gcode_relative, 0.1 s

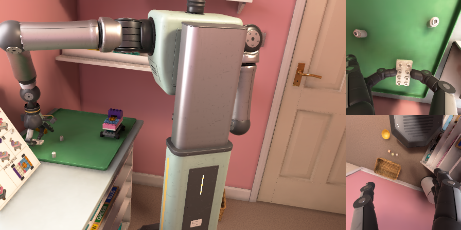R 348 -157 92, 0 0 -100, 0 100 0, 126, tips 0 -75 145, 23 74 147, 0 74 147, -23 74 147. L 311 573 40, 6 -2 -100, -91 41 -6, 25, tips 0 23 129, 23 -99 132, 0 -20 130, -23 -99 132. Base. Camera -959 452 716, 85 -34 -39, -33 -94 9

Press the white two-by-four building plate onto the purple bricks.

T2 G91 G1 X4.8 Y-14.3 Z16.8 A0.0 B0.0 C0.0 S10.2
T2 M100 (thumb) 0.0 -1.1 -0.3
T2 M100 (index) 0.0 1.7 1.1
T2 M100 (middle) 0.0 1.5 -0.5
